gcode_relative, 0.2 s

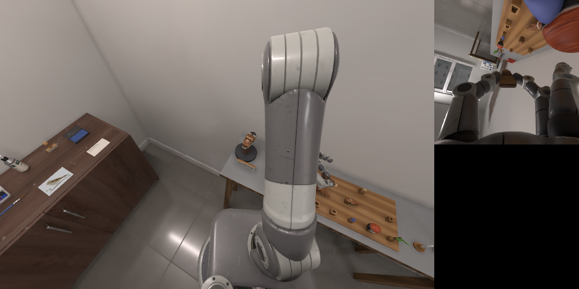R 325 -272 1072, -30 -82 -49, 95 -20 -25, 20, tips 0 -22 176, 30 105 172, 0 21 177, -30 96 176. Base. Camera 12 162 1719, 57 4 -82, 7 -100 0

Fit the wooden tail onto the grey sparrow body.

G91 G1 X15.5 Y41.8 Z4.5 A-6.3 B-0.1 C6.2 S5.3
